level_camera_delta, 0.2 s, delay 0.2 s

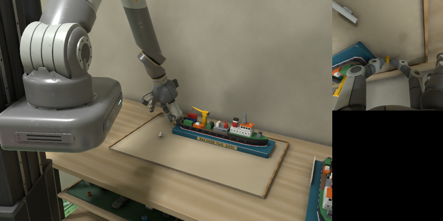R 35 533 1188, 30 94 18, -52 0 86, 15, tips 0 -20 176, 30 124 157, 0 18 178, -30 124 157. Base. Camera 567, 0 39 92, 100 -1 0

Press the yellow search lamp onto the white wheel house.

R500500500500500500492t500504500m500496500r500500500 B500500500
